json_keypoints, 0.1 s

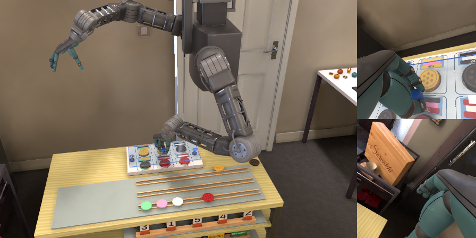R 636 -9 488, 0 0 -100, 100 0 0, 96, tips 15 -12 123, 21 106 124, 4 106 125, -13 107 122. L 238 106 66, -2 4 -100, -52 85 4, 13, tips 15 -30 124, 24 -58 125, 5 -60 125, -11 -43 56. Base. Camera 374 1425 1095, -13 -83 -54, -99 16 -1
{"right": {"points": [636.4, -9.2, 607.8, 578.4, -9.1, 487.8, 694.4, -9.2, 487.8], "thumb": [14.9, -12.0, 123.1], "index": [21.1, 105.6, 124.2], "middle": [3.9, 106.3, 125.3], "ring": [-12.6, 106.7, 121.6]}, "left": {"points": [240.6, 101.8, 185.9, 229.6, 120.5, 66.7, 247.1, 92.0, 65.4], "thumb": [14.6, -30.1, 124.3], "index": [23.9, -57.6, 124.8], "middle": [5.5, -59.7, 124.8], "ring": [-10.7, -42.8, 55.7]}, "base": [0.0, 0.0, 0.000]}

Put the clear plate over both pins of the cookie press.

{"right": {"points": [636.6, -9.2, 608.0, 578.6, -9.1, 488.0, 694.6, -9.2, 488.0]}, "left": {"points": [240.9, 101.9, 187.4, 233.5, 114.9, 68.0, 244.1, 97.7, 67.1], "thumb": [17.5, -46.2, 119.3], "index": [22.4, -49.9, 121.9], "middle": [5.4, -51.8, 121.0], "ring": [-10.2, -42.4, 56.0]}}
